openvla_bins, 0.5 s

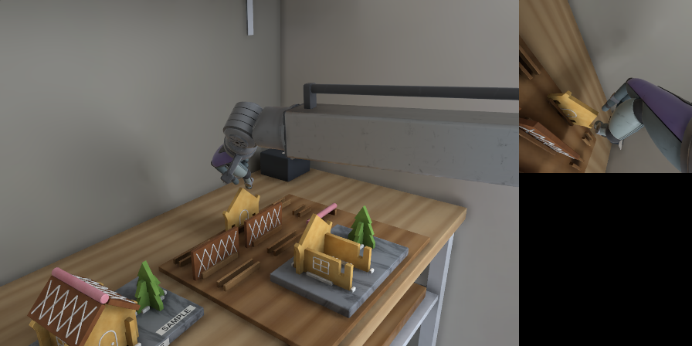R -42 20 969, 38 59 71, -77 -22 60, 8, tips 15 28 122, 15 66 123, 6 36 87, -9 32 79, -18 32 70. Base. Camera 506, -2 -93 -37

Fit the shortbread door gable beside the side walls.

129 145 135 128 128 128 0 128 131 127 128 129 127 128 128 128 128 128 128 128 128 128 128 128 128
